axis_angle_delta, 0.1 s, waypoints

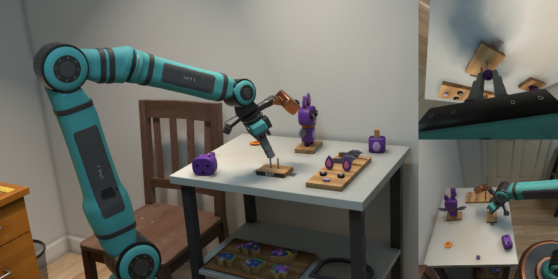R 424 -337 69, 21 -31 -93, 84 54 1, 20. Camera -1239 -808 642, 89 36 -28, 35 -93 -10

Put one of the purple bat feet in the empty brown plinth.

position: 0.0 0.1 -0.5; rotation: 0.19 -0.15 0.97 0.3; gripper: 0.0
